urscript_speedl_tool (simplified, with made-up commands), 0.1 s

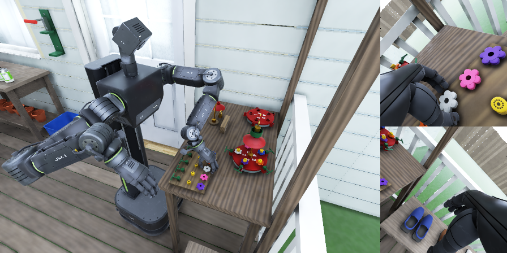R -151 525 369, 0 100 0, 95 0 -33, 81, tips 13 -10 103, 18 89 104, 3 90 105, -11 90 102, -24 88 86. L 81 750 617, 2 100 -1, -89 2 46, 43, tips 13 -12 104, 20 -67 106, 5 -68 105, -8 -34 56, -18 -33 50. Base. Camera 774, 0 62 78, 100 0 0

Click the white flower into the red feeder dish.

right: speedl(in_tool([0.000, 0.000, 0.000, 0.00, 0.00, 0.00]), a=5)
right: rq_move(0)
right: set_thumb([0.000, 0.000, 0.000])
right: set_index([0.000, 0.000, 0.000])
right: set_middle([0.000, 0.000, 0.000])
right: set_ring([0.000, 0.000, 0.000])
right: set_little([0.000, 0.000, 0.000])
left: speedl(in_tool([0.002, 0.001, -0.005, 0.00, 0.00, 0.00]), a=5)
left: rq_move(125)
left: set_thumb([-0.003, -0.031, 0.007])
left: set_index([0.001, 0.031, -0.005])
left: set_middle([-0.001, 0.031, -0.005])
left: set_ring([0.000, 0.000, 0.000])
left: set_little([0.000, 0.000, 0.000])
set_base([0.000, 0.000, 0.00])
